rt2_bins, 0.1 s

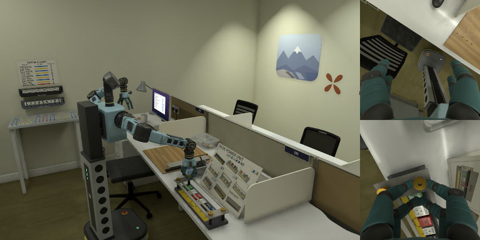R 305 -584 839, 0 1 -100, 89 -46 0, 18, tips 18 -17 131, 19 17 131, -19 5 127, -19 -7 128. L 309 321 1127, 0 1 -100, 34 -94 -1, 112, tips 19 66 131, 19 -66 131, -19 -66 131, -19 66 131. Base. Camera -633 -1800 1672, 56 78 -28, 81 -59 -2

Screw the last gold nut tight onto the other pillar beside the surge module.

0 126 131 128 128 128 84 248 128 128 128 128 128 128 128 128 128 128 128 128 128 128 128 128 128 128 0 128 128 128 128 128 128 128 128 128 128 128 128 128 128 128
